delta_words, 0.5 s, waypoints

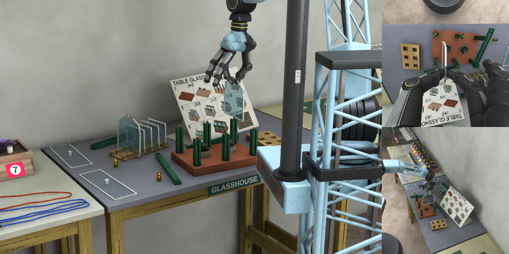R 156 487 2088, -8 100 -3, -88 -8 -47, 0, tips 0 -12 175, 30 95 177, 0 9 178, -30 95 176. Base. Camera 792, 0 31 95, 100 1 0

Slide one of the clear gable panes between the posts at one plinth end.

R right 41 down 14 away 1 tipnear 1 cw 1t500512494i500500500m500479489r500500500
